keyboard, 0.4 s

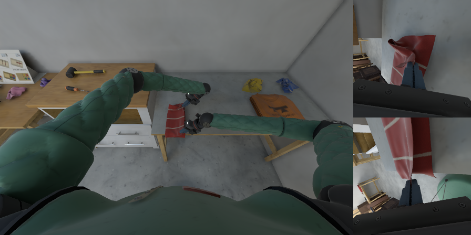R 34 704 403, -67 74 5, 74 67 0, 2. L 56 703 647, -67 74 -7, 74 67 0, 2. Base. Head 0 53. Camera 1553, 0 80 60, 100 0 0

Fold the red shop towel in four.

R> d4 f14 j2 x2 L> d5 f13 j2 x2
